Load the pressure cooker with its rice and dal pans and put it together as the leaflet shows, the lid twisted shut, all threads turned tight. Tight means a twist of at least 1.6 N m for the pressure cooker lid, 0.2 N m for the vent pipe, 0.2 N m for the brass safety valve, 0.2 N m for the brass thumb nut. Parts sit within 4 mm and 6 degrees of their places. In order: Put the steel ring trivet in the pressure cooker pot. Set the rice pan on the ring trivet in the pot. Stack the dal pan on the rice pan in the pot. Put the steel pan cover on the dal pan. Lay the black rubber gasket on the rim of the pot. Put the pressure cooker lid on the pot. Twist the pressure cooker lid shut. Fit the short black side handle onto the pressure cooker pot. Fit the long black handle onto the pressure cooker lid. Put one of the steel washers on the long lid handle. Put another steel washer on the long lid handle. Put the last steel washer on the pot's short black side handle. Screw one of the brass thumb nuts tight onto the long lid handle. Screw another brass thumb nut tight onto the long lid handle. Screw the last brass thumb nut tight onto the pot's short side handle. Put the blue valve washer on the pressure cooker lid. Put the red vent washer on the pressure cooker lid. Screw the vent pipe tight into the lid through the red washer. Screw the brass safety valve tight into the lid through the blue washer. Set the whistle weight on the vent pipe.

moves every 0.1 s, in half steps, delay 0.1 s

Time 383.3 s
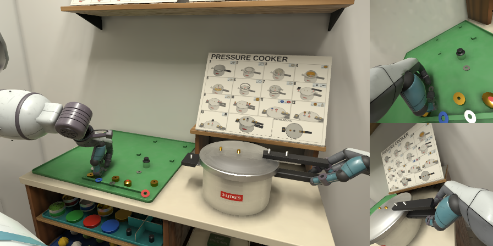C519 R589588396422557526533501595010t522537653i523581654m509555578e582575252 L428613446500600500494500400011t524464634i526419635m508446593e311550419

L500506500
L500500500
hold
hold
Li500500501
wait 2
Li500501500
Lt500496500i500505500
hold
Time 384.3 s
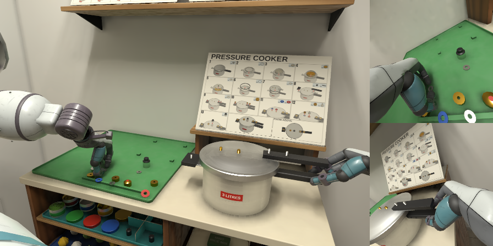C519 R589588396422557526533501595010t522537653i523581654m509555578e582575252 L428613446500600500494500400010t524464634i526420635m508446593e311550419

Lt500496500i500505500
Lt500497500i501505500
Li501505500
Lt500497499i501505500
Lt500500499i500501500
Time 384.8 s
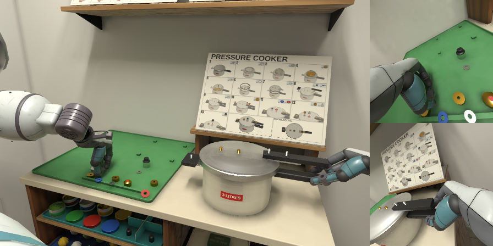C519 R589588396422557526533501595010t522537653i523581654m509555578e582575252 L428613446500600500494500400002t524459634i527428636m508446593e311550419

Lt501497498i500502499m500500497
Li500502498m500501496
Lt500495498i500504498m500500496
L500502500m500500496
Lm500500496
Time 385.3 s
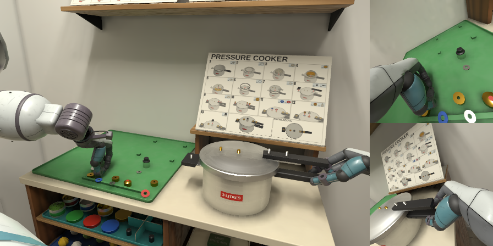C519 R589588396422557526533501595010t522537653i523581654m509555578e582575252 L428613446500600500494500400002t524459634i527428635m508446589e311550419

Lm500500496
Lm500500496
hold
Lt501496498m500499497
hold
